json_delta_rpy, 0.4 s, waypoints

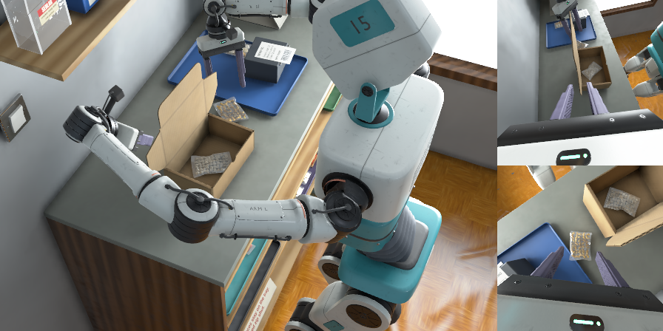R 554 -208 947, -22 20 -95, 66 75 0, 80. L 561 209 1131, 0 -63 -78, -100 0 0, 34. Base. Camera -165 1031 2309, 30 -56 -77, -89 -46 -1

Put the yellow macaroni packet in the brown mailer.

{"right": {"position": {"x": -21.7, "y": 23.9, "z": -80.9}, "rotation": {"roll": 4.4, "pitch": 4.8, "yaw": -3.1}}, "left": {"position": {"x": 0.0, "y": 0.1, "z": 0.0}}, "base": {"forward": -0.1, "left": 0.0, "turn_left": 0.0}}
